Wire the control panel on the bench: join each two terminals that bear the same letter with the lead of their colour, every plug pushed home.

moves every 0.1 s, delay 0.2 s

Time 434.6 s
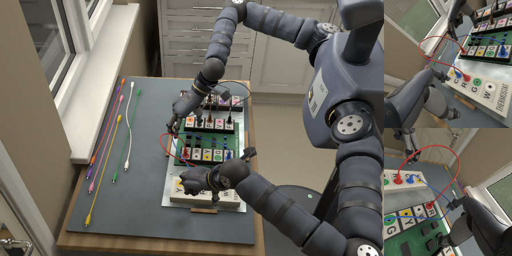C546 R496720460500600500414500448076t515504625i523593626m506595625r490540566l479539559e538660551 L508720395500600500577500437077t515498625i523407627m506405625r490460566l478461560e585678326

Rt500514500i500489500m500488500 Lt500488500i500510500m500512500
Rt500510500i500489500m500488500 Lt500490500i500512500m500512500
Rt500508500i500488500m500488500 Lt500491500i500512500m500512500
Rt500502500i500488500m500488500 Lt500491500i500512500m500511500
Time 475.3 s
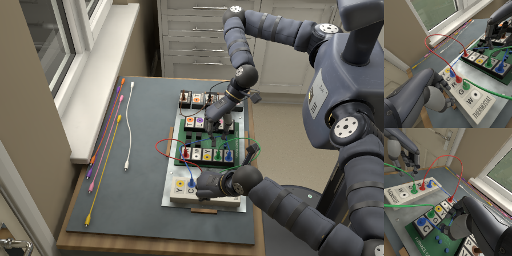C546 R523723454505598480407497464008t520532624i515564625m506544575r490540566l479539559e539671554 L517723398510598519590499457009t515470624i515436626m507457574r490460566l478461559e593674324

R501494509511491504500t488494501 L502495496491512506500
R502496506508492503500t497498500 L502497497493510505500
R501497502506494502500t503500500 L501497497495507504500
Rt504501500 L500499498497504502500
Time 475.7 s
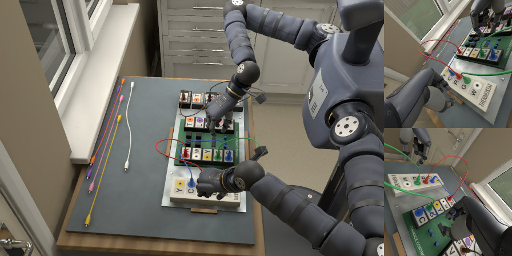C546 R523721458500600496412498452010t511529624i515564625m506544575r490540566l479539559e539663552 L517721396502600504581500441009t515470624i515436626m507457574r490460566l478461560e593674324

R500500500501499500500
Rt501501500
hold
hold
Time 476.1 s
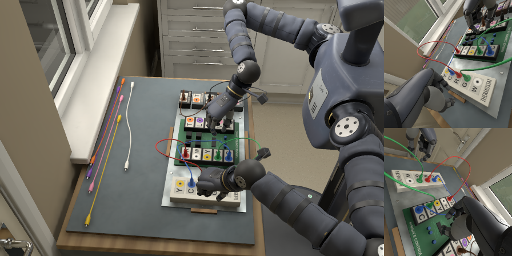C546 R523720458500600500414500449010t515529624i515564625m506544575r490540566l479539559e539661551 L517720395500600500577500437009t515470624i515436626m507457574r490460566l478461560e593674324

Lt500504501i500494501m499500504
Lt500517502i501481502m499497520
Lt500531501i504469501m498476542
Lt500535498i506467498m500445544
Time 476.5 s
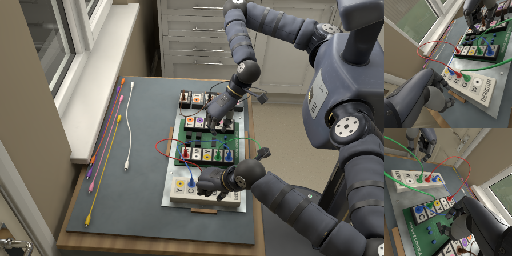C546 R523720458500600500414500449009t515530624i515564625m506544575r490540566l479539559e539661551 L517720395500600500577500437013t515473625i515432626m506457577r490460566l478461560e593674324

Lt500525496i506478496m501450528
Li505490498m502465507
Lm501483500
Li501499500
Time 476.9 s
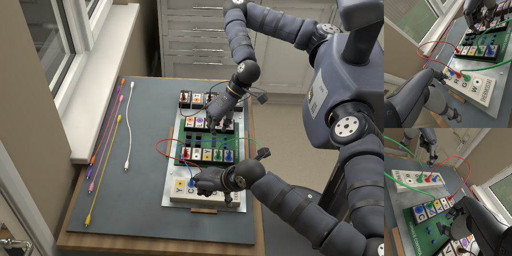C546 R523720458500600500414500449009t515530624i515564625m506544575r490540566l479539559e539661551 L517720395500600500577500437093t515509624i522396625m506406626r490460566l478461560e593674324

hold
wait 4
Rt500495501i500506502m500500504
Rt500483503i501519503m499501520
Rt500469501i504531501m498522541
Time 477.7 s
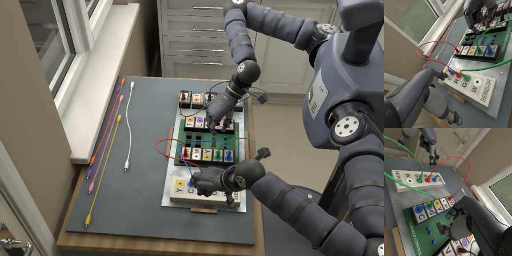C546 R523720458500600500414500449009t515530624i515564625m506544575r490540566l479539559e539661551 L517720395500600500577500437096t515512623i523394624m506394626r490460566l478461560e593674324

Rt500466498i507532497m499551544
Rt500475496i506522496m501559527
Ri505510497m502537507
Rm501517499
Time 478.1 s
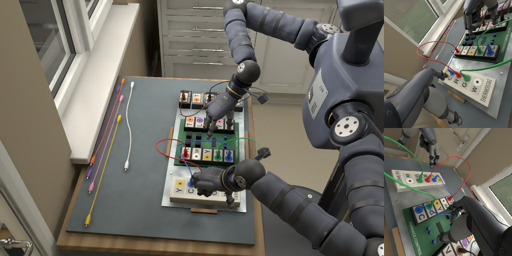C546 R523720458500600500414500449065t515501626i519596627m504566618r490540566l479539559e539661551 L517720395500600500577500437096t515512623i523394624m506394626r490460566l478461560e593674324

hold
Ri500503499
hold
hold
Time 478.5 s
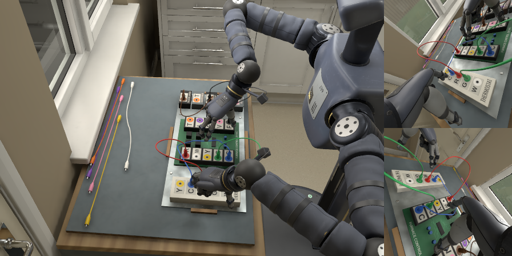C546 R523720458500600500414500449096t515488623i524602625m506605625r490540566l479539559e539661551 L517720395500600500577500437096t515512623i523394624m506394626r490460566l478461560e593674324

hold
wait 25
Rt500506501i500497500m500497500 Lt500494502i500502501m500502500
Rt500515501i500489500m500488500 Lt500484502i500511501m500511500
Rt500515501i500489500m500487500 Lt500484501i500511501m500511500
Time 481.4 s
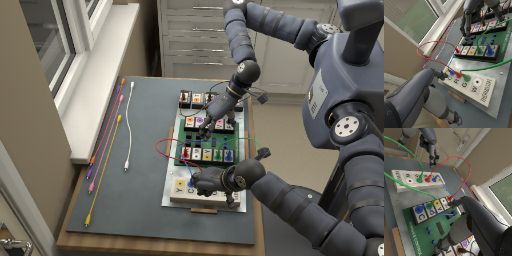C546 R523720458500600500414500449096t515488623i523604625m506606625r490540566l479539559e539661551 L517720395500600500577500437096t515512623i523394624m506394626r490460566l478461560e593674324

Rt500512500i500492499m500487500 Li500511500m500511500
Rt500512500i500490499m500488500 Lt500491500i500511500m500511500
Rt500514500i500488500m500488500 Lt500487500i500511500m500512500
Rt500513500i500488500m500488500 Lt500486500i500511500m500512500
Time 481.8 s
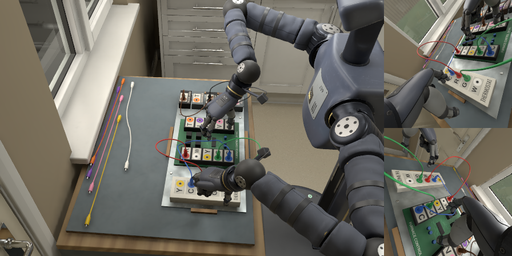C546 R523720458500600500414500449070t515505624i523591625m506590625r490540566l479539559e539661551 L517720395500600500577500437072t515495624i523408626m506407626r490460566l478461560e593674324

Rt500510500i500488500m500488500 Lt500489500i500511500m500512500
Rt500509500i500488500m500488500 Lt500491500i500511500m500512500
Rt500509500i500489500m500489500 Lt500491500i500513500m500513500
Rt501502500i500499500m500499500r500500499 Lt500499499i500502499m500502499
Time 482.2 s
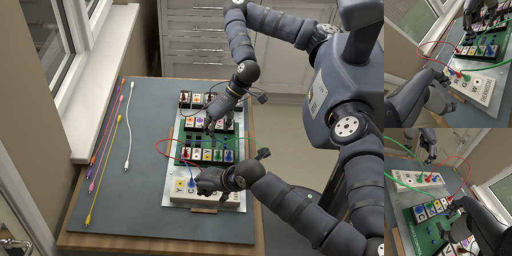C546 R523720458500600500414500449039t515521624i523575625m506575625r490540566l479539559e539661551 L517720395500600500577500437042t515480625i523423626m506423626r490460566l478461560e593674324

Ri500499500m500499500r500501500 Lt500500499i500503500m500502500
Rt500500499i500499500m500499500 Lt500499500i500502500m500502500
Rt500506499i500495499m500496499r500500499l500500499 Lt501494499i500506499m500505499r500500499l501499499
Rt500501500i500499500m500499500r500499500l500499500 Lt500500501i500502500m500502500r500500501l501500500
Rt500503500i500499500m500499500r500500499 Lt501500500m500501500
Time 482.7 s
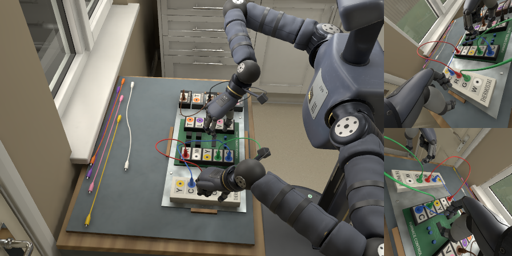C546 R523720458500600500414500449029t515525624i523568625m506569625r490540566l479539559e539661551 L517720395500600500577500437029t515475624i523431626m506431626r490460566l478461560e593674324

Rt500499501r500500501l500500501 Lt500496500i500502500m500502500r500500499l500500499
Rt500501500r500501500 Lt500499500i500501500m500501500r501500500l500499500
Rm500499500 Lt500495499i500503499m500502499r500500499l500500499
R499500497t500504499i500499500 L500500503t500501500i500499500m501500500r500500501l500500501
R498501493t500507498i500497499m500497499r500500498l501500498 L499501507i500499500m500500501
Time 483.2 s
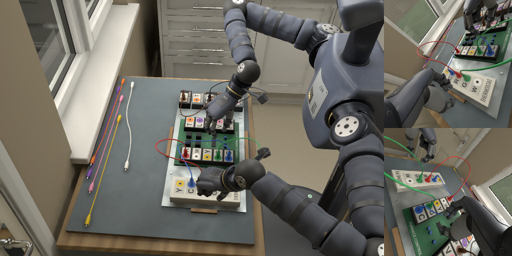C546 R523720458500600500414500449024t515528624i523566625m506566625r490540566l478539560e539661551 L517720395500600500577500437021t515471624i523435625m506434625r490460565l479461559e593674324

R497502489t500499500i501500500m501500500r500499500l501500500 L498502512m500500501
R495502486 L498503515
R495503485i500501501m500501501r500500501l500500501 L498503515
R496503485 L498502515
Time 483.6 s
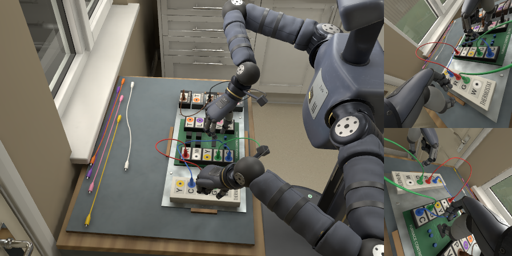C546 R523721455500600500414500449017t515532623i523564625m506564624r490540565l479539559e537661549 L517721398500600500577500437022t515471624i523435625m506435626r490460566l478461560e590676324

R497503485500501500500 L499502516
R498502485e495499484 L501503516
R501502485e496497484 L504503515
R504502485 L506502514
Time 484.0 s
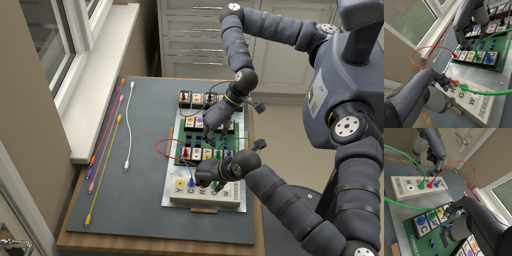C546 R521722448500600500414500449022t515528624i524565626m506566625r490540566l479539560e535663542 L516722404500600500577500437022t515472624i523435625m506435626r490460566l478461560e584682326

R505504488 L506503511
R504505491 L505505509
R502507495 L504507507
R501507499 L502508503m500499499
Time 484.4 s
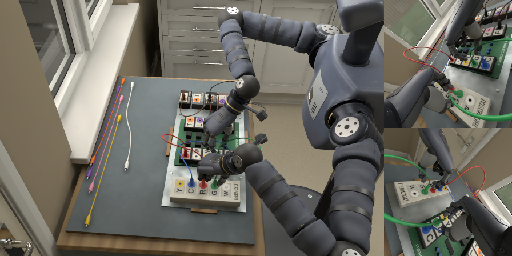C546 R522723442500600500414500449022t515528624i524565626m506565625r490540566l479539560e533663535 L518723410499600500578500437022t515472624i523435625m506435626r490460566l478461560e580685328

hold
R500501501 Lm501498500
Rt500500501
Lm501498501
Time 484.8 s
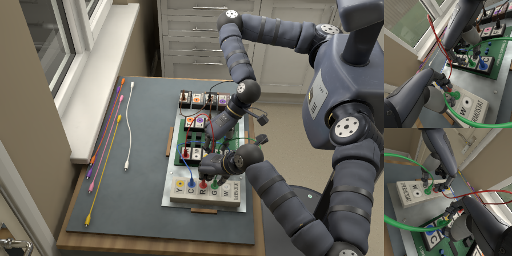C546 R522726441500600500414500449022t515528624i524565626m506565625r490540566l479539560e533664533 L518725411499600500578501437022t515472624i523435625m506436624r490460566l478461560e580686328

L501503501
Lm501497501
Lm501497502
Rt499500500
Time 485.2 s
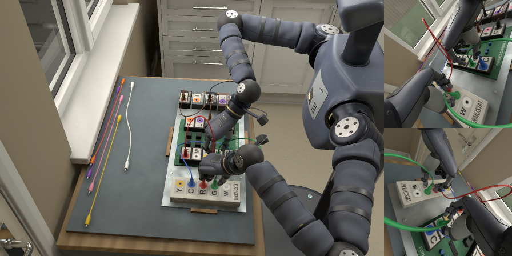C546 R522726441500600500414500449022t515528625i524565626m506565625r490540566l479539560e533664533 L518725411499600500578501437022t515472624i523435625m506436624r490460566l478461560e580686328

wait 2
R499501501
R498500502t500504500i500497500m500497500 Lt500498500i500502500m501500501
R498500502t500507500i500494500m500495500 Lt500496500i500504500m500504500
Ri500494500m500495500 Lt500496500m500504500
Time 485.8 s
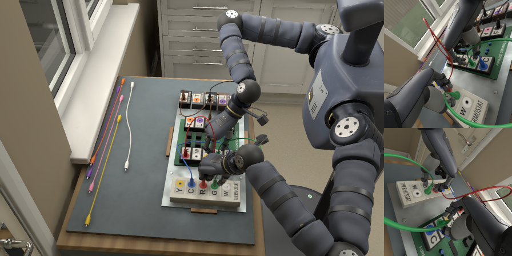C546 R522726441500600500414500449022t514528625i524565626m506565625r490540566l479539560e533664534 L518725411498600500578501437022t515472624i523435625m506435625r490460566l478461560e580686328

Rt500506500i500494500m500495500 Lt500496500i500504500m500505500
Rt500506500i500494500m500495500 Lt500496500i500504500m500504500
Rt500506500i500494500m500495500 Li500504500m500505500
Rt500500499i500493499m500494499 Lt500496500i500504500m500505500
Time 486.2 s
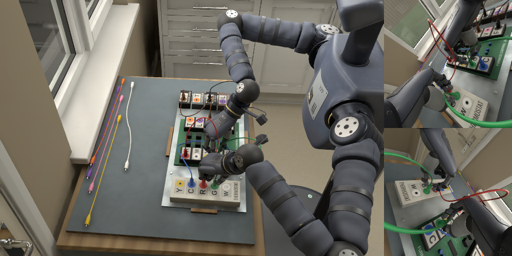C546 R522726442500600500414500449009t515535625i524559626m506560626r490540566l479539560e533664534 L518725412498600500578501437014t515468624i523439625m506439625r490460566l478461560e580686328

Ri500498499m500494500 Lt500501500i500504500m500506499
Rt501507498i499496498m500499499 Li500505500m501506499
Rt502513497i499496499m500499499r500500498l500500499 Li500505500m501502499
Rt502516496i498493498m500498498r500500497l501500497 Li500505500
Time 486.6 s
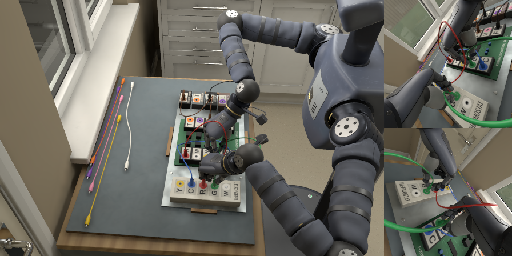C546 R522726442500600500414500449002t514536625i524554626m506553625r490540566l479539560e533664534 L518725412499600500578501437007t515465624i524444625m506442626r490460566l478461560e580687328

Rt502510497m500499499r500500497 Lt500497499i500501499m500502499
Rt502507498i498493498r500500497l501500497 Lt500492498i499502498m499504499r500500498l501500498
Rr500500497 Li499502498r500500497
Rr500500497l500500498 Li499503499r500500497l501500497
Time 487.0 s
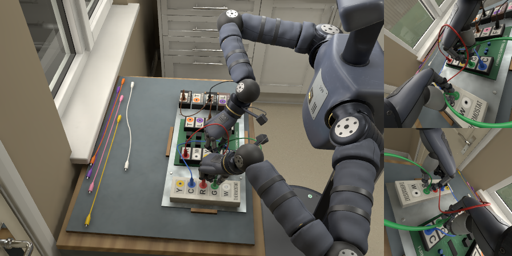C546 R522726442500600500414500449000t514541624i524556627m506552624r490540563l479539557e533664534 L518726412499600500577501437005t515466624i524448626m507445625r490460566l478461560e580687328

Rl500501498 Lr500500497
Lr500500497l500500498
Rr500501499l500501499 Ll500500498
Lt501494498m500502499r500499498l500499498
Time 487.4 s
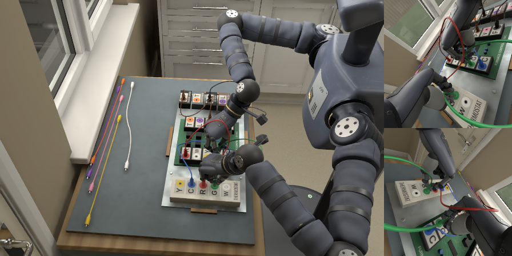C546 R522726441500600500414500449000t514541624i524556627m506552624r490540560l479540554e533664534 L519726412500600500577500437002t515464624i524447625m506447625r490460563l479461557e580687328

hold
R501501500r499501499l500500499 L499501500
R502501500
R503502500t502508498i498492497 L499502500
R503503500t502509497r500501499l500501499 L499504500
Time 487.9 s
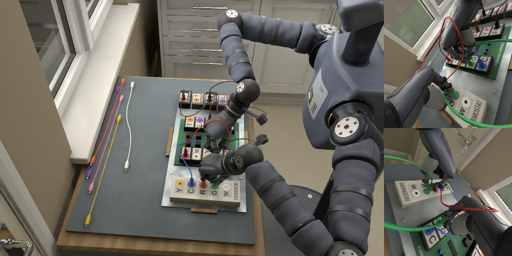C546 R522726441500600500414500449000t514541624i524556627m506552624r490541559l479541553e533664534 L519726412500600500577500437002t515464624i524447625m506447625r490459560l479460554e580687328

R502504500t502510497i498491497m500498500r500501498 L499505500
R502505500t503511496m500498499l500501499 L500506500500500499500
R501505500t503512496m500497499 L500507499
Rt502508497i498492497m500499499
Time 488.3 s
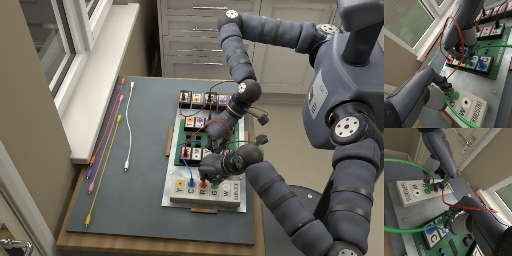C546 R523726441499600500414499449000t513542624i525556627m506552624r490542557l478541552e533665534 L518726412499600500577501437002t515464623i524448625m506447624r490459560l479460554e580687329

Rt502507498r500500501l501499501
hold
Rr500500502l501499502 Lt501494499
R501506501r500499502 L500507500
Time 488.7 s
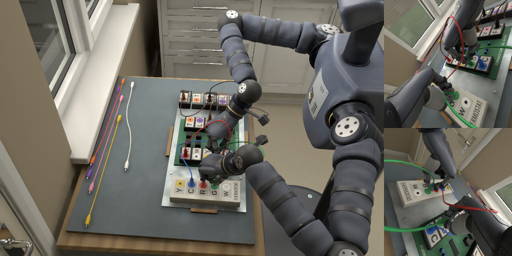C546 R523726441499600499414499449000t513542624i525556627m507552624r490542557l478541552e533665534 L518726412499600500577501437002t515464623i524447625m506447624r490459560l479460554e580687328

R501508502r500499502l500499502 L500509500
R501509502r500499502 L500511500r500500501l500500501e501499500
R500511502 L500511499t501491498i499504499m500503499
Rl501500501 L499508499t501490497r500499500
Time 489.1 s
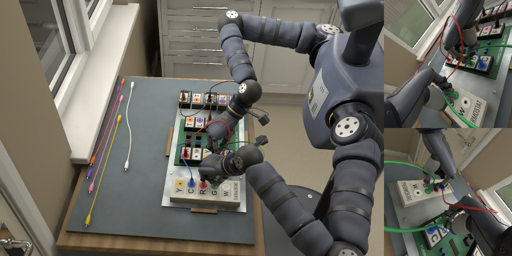C546 R523726441499600499414499449000t513542624i525556627m507553624r490541560l478540554e533665534 L519727412499600500577501437003t515465624i524448625m506447624r490459560l479460554e580687328

R501511502 Lt502489496i499505498m500504498r499499499l500500499
Lt502488496i499506498m500505498r499499498
hold
Lt502486496i498506498m500506498r500500498l501500498
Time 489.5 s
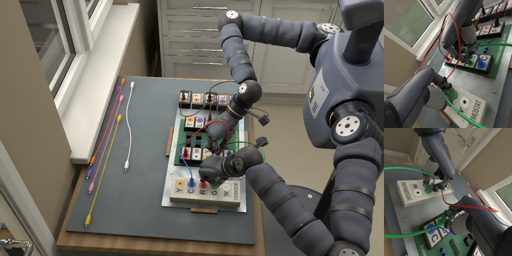C546 R523727441498600499414498449000t512542624i525556627m507553624r490541561l479540555e533665534 L519728412499600500577501437002t515464624i524448625m506447624r490458560l478460555e580686328

Lt502485495i498506497l500500498
L500504499t501489496i498504498m500504498r501500500l501500500
L500503499t501497499i500497500m500497500r500500502l500500502
L499501500t500504500i499492500m500492500r500501507l501501506
L499500500t500505501i500491500m500492501
L498498500t500505501i500492500m501492501r500501505l500500503
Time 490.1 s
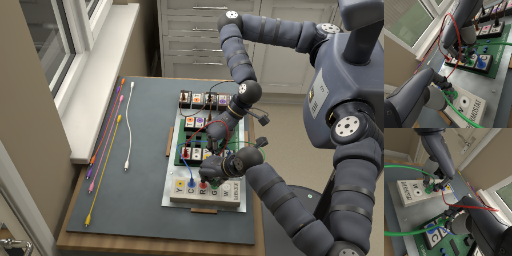C546 R523727441499600499414498449000t512542624i525556627m506553624r490541561l479540555e533665534 L519728412499600500577501437004t515464624i524445625m506445624r490459560l478460554e580686328

L498495501i500496500m501493502l500500502
L498493501t500501500i500499500m501493501
L498493502i500501500m500494501
L498496501m500496501
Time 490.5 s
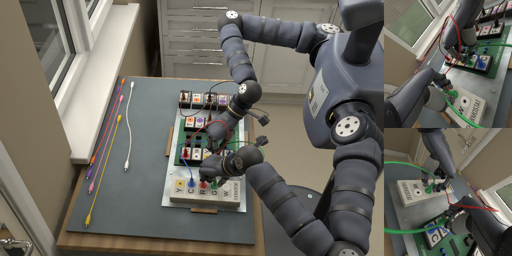C546 R523727441499600499414498449000t512542624i525556627m506553624r490541561l479540555e533665534 L519727412500600500578500437017t515469624i524437625m506438625r490460566l479461559e580686328

hold
Lm500499501
hold
hold
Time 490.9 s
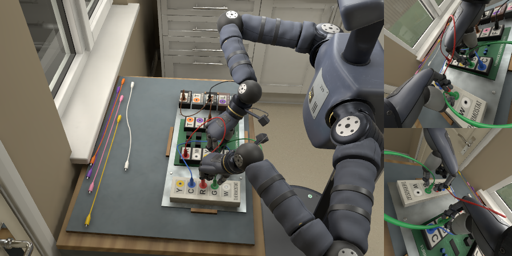C546 R523727441499600499414498449000t512542624i525556627m506553624r490541561l479540555e533665534 L519725412500600500577500437018t515469624i524438625m506435626r490460566l479461560e579686329

Lm500500501
Lm500501500
L498501500
hold
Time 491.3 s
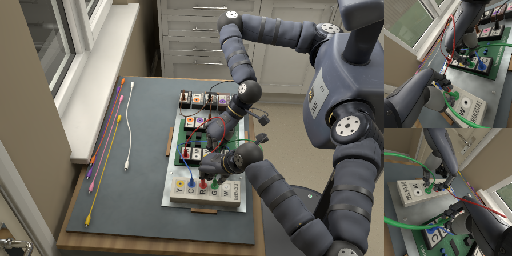C546 R523727441499600499414498449000t512542624i525556627m506553624r490541561l479540555e533665534 L519725412500600500577500437017t515469624i524438625m506436626r490460566l479461560e579686329

L498501500
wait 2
L498500500
L497500500t500496500i500504500m500505500
Li500505500m500506500
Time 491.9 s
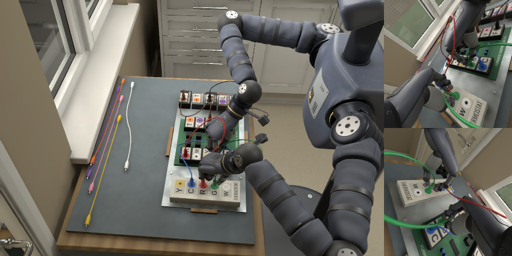C546 R523727441499600499414498449000t512542624i525556627m506553624r490541561l479540555e533665534 L518725412500600500577500437017t515469624i524438625m506437626r490460566l479461560e579686329

L498501500t500496500i500505500m500506500
Lt500496500i500505500m500506500
Lt500501500i500505500m500506500
Li500505500m500506500
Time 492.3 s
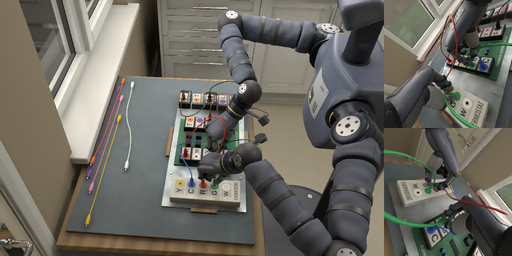C546 R523727441499600499414498449000t512542624i525556627m506553624r490541561l479540555e533665534 L518725412500600500577500437007t515465624i524443625m507444626r490460566l479461560e579686329

Li500506500m500506500
Li500506499m500505499
Lt500497499i499501499m500502498
Lt500492498i498502499m499502498r500500498l500500499
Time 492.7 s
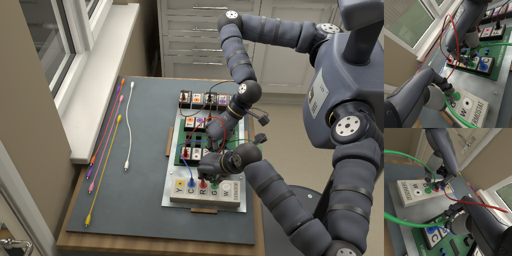C546 R523727441499600499414498449000t512542624i525556627m506553624r490541561l479540555e533665534 L518725412500600500577500437002t515467624i525449626m507451626r490460566l479461560e579686329

Lt500491498m499502498r500500497l500500497
Li499504498r500500497
Li499505498r500500497l501500497
Li499506498m500502500r500500497
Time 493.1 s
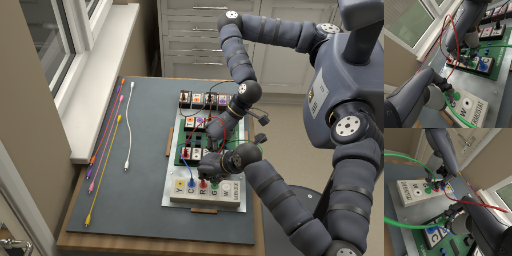C546 R523727441499600499414498449000t512542624i525556627m506553624r490541561l479540555e533665534 L518725412500600500577500437000t515464624i524448626m506453624r490460564l478461558e579686329

Lt501492498i499504499r500500497l501499498
Lm500502499r500500497l500499498
L499503500m500502499l500500498
L498504501i498505498m500503499r500499498l500500498
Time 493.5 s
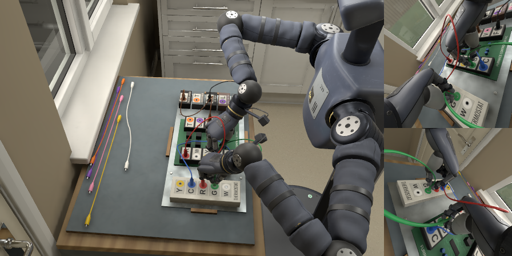C546 R523727441499600499414498449000t512542624i525556627m506553624r490541561l479540555e533665534 L518725412500600500577500437000t515464624i524449626m506454624r490460560l479460555e579686329

L499506500
L499507499l500499499
L500507499r499499500l500499500
Ll500500501
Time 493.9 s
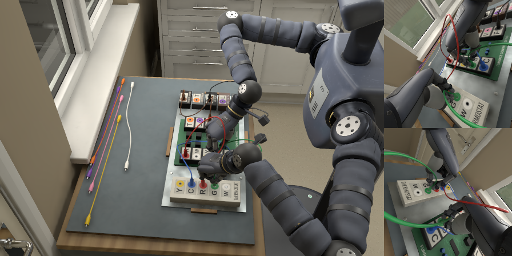C546 R523727441499600499414498449000t512543624i525556627m506553624r490541561l479540555e533665534 L518725412499600500577501437000t515463624i524449626m506455624r490459558l479460553e579687329

Lr500499501
hold
Lr500500501
L501508499r500500501l501500501
L502509498
L502511498r500500501l500500501
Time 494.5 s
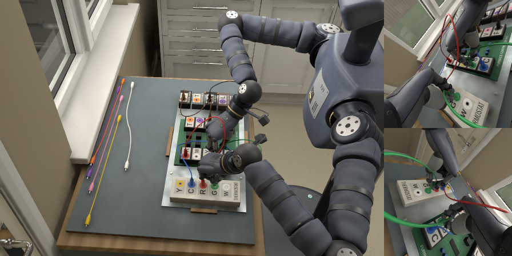C546 R523727442499600499414498449000t512543624i525556627m506553624r490541561l479540555e533665534 L518725412499600500577501437000t515463624i524449626m506456624r490458559l478460554e579687329

L501513498
L500514497
L499513497r500500501
L500512498
